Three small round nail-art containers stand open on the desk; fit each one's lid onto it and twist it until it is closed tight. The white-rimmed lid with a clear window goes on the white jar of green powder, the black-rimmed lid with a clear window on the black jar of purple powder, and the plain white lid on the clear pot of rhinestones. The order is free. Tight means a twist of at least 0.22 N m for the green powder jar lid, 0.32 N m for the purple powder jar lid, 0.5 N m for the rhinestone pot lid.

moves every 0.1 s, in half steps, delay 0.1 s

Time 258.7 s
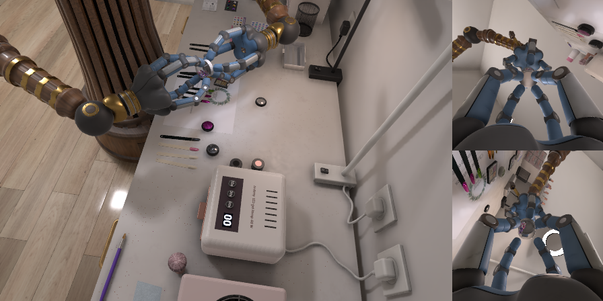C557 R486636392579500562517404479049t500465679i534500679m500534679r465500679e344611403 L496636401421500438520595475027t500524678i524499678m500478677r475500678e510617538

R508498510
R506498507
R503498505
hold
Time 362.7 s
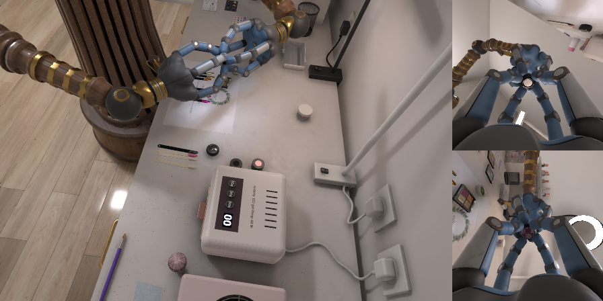C557 R500635403579500561541427445027t500475678i525494677m506522677r479506676e351610402 L505635407422500438532586460028t500525679i523494677m494478678r477504678e507619540

L479500490515502511500
L479500490522500516500
L480500492525500519500
L480500492527502521500e511494496
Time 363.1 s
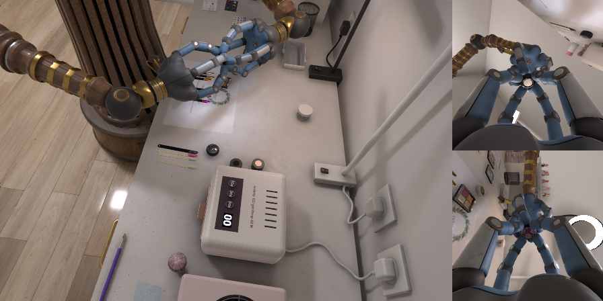C557 R500635403579500561542428445027t500475678i525495677m505522677r478504676e351610402 L505635407422500438525592470028t500525679i523495678m495478678r477503678e507619540

L479500490527502521500e515492495
L479500490525502519500
L477500491520502516500
L477500491512502508500
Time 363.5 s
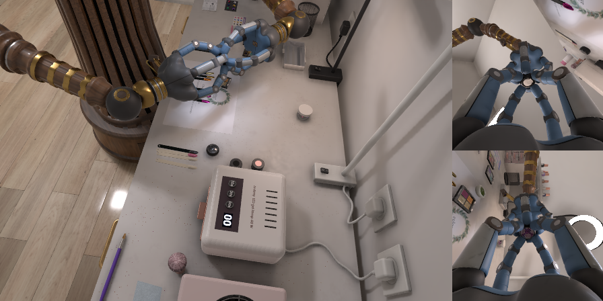C557 R500635404579500561542428445028t500475678i524497677m502522677r477502677e351610402 L505635407422500438509599488028t500525679i525497678m498478678r478501677e509618541

hold
R512498520
hold
Rt500515493i479503490m499480490r520499490 L478498492
R508498517t500514493i481503491m499481490r518499491 L480498494i486502493r511500495
R505498513t500513494i482502492m499482492r517499492 L483498496
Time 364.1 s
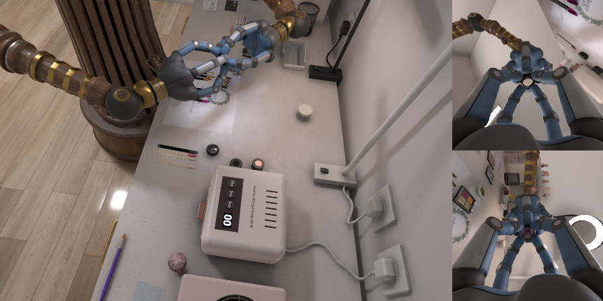C557 R500635404579500561542428445028t500475678i524498677m501522677r477501677e351610402 L505635407422501438506600493028t500525679i525498679m498478678r479500677e509618541

R503498512i483502492m499483492r516499492 L487498499
R500498508t500512494m499484492 L490498500
R499498506i484502492 L494498501
R499498504r515499492 L497498503
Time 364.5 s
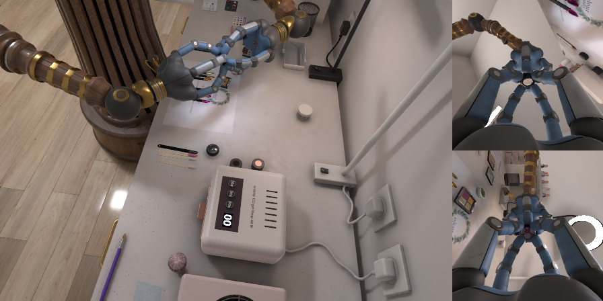C557 R499635404579500561542428445028t500475678i524498678m501523678r476501678e351611402 L505635408422500438506600493028t500525679i525498678m498478678r479500677e509618541

Lt500493497i491502496m502508496r505500498
Ri485503493r515499493 Lt500495497i493502497m502504498r502500499
R501496506t500511495 Lt500498499m501503498
Ri485502493m499485492 Lr503500499
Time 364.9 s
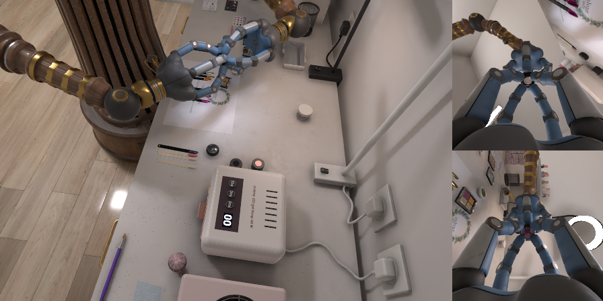C557 R499635404579500561542428445028t500475678i524498678m501523678r476501678e351611402 L505635408421500438506600493022t500522677i522499677m499481677r481500677e509618541

Lt500498499
L496500501t500501500i499501500m501500500r499500500
R501498506 L498500502502500502500t500506501i505501501m501492501r492500501
L498498502510500508500t500510502i510502502m501488502r488500502
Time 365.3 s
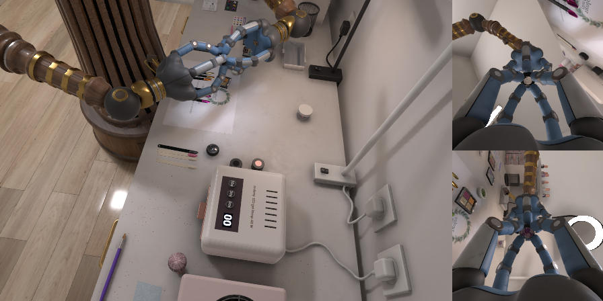C557 R499635404579500561543428445028t500475679i524498678m501523678r476501678e351611402 L505635408421500438506600494023t500523677i522498677m499481677r480500677e509618541

L498498500517500515500t500509501i511502502m501487502r489500502
L498498500522500518500m500492501e514490499
R498498500 L498498502525500519500i503500500
L498498502522500518500m500499500
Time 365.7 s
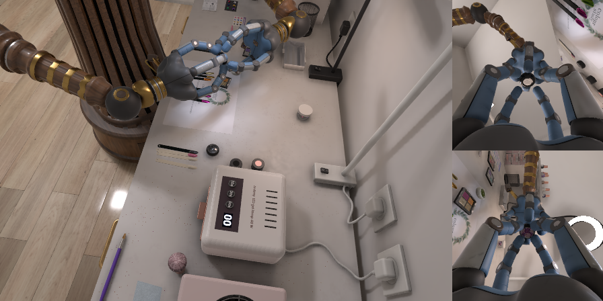C557 R499635404579500562543428445028t500475679i524498678m501523678r476501678e351611402 L505635408421500438494600508045t500532679i533500679m500468679r469500679e510617542

L498498502517500513500i499500500
L498498502510500506500
hold
hold
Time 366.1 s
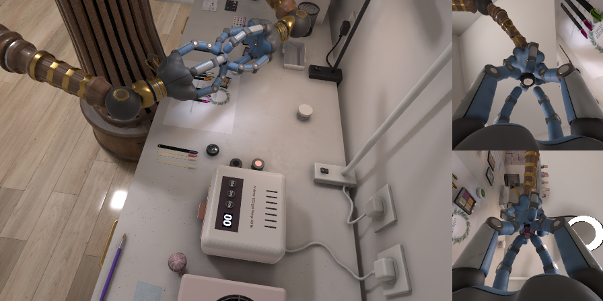C557 R499635404579500562543428445028t500475679i524498678m501523678r476501678e351610402 L505635408421500438486597518046t500533678i532500679m500467679r468500679e511617542

Rr516500492 L498498500495500497500t500498500i497500500m500502500r502500500
L498498500492500493500t500492500i492500500m500508500r508500500
L498498502493500495500t500489500i488500500m500512500r512500500
L498498502t500494500i498500499m500505500r505500500
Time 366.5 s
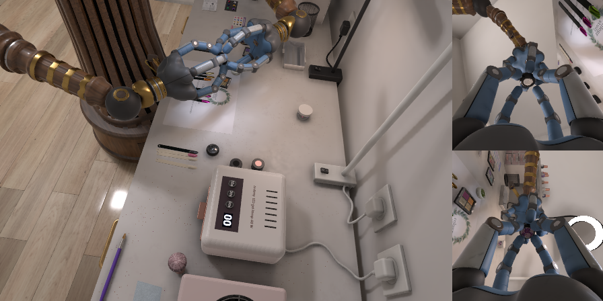C557 R499635404579500561543428445028t500475679i523498678m501523678r476501678e351610402 L505635408421501438489598515037t500528679i528500680m500471679r472500679e511617542

Lt500501499i497499497m500501498r501500498
Lt500501497i496499496m500501497r502501496
Lt500501498i498500498m500500498r501501498
Ri486500493m501484492r516500492 Lt500497500i495500500m500503500r504500500
